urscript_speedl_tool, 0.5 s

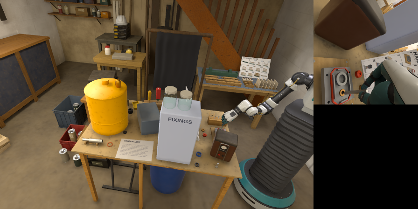R 596 916 1069, -27 93 26, -80 -6 -59, 0, tips 15 38 124, 16 55 126, 6 45 63, -10 43 56, -22 41 51. Base. Camera 1038, 3 57 82, 100 -5 0

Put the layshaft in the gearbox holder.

speedl(in_tool([0.006, 0.000, 0.010, -0.05, -0.04, 0.00]), a=5)
rq_move(255)
set_thumb([0.000, 0.000, 0.000])
set_index([0.000, 0.000, 0.000])
set_middle([0.000, 0.000, 0.000])
set_ring([0.000, 0.000, 0.000])
set_little([0.000, 0.000, 0.000])
set_base([0.000, 0.000, 0.000])
